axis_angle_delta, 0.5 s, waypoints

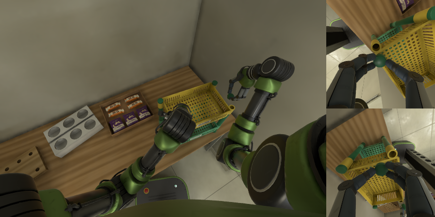R 476 -408 377, -4 18 -98, -100 -5 3, 20, tips 0 -19 145, 12 18 147, -12 18 147. L 358 -119 367, 13 -6 -99, 92 -37 15, 20, tips 0 19 145, 12 -19 146, -12 -18 146. Base. Camera 100 -13 971, 50 -7 -86, -14 -99 0

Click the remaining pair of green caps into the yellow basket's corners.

right position: 0.1 0.0 -0.9; rotation: -0.65 -0.74 -0.15 0.3; gripper: 0.6; thumb: 0.0 1.1 -0.3; index: 0.0 -1.1 -0.4; middle: 0.0 -1.0 -0.3
left position: 0.0 0.0 0.0; gripper: 0.6; thumb: 0.0 -1.5 -0.6; index: 0.0 1.5 -0.6; middle: 0.0 1.2 -0.4
base: 0.0 0.0 0.0
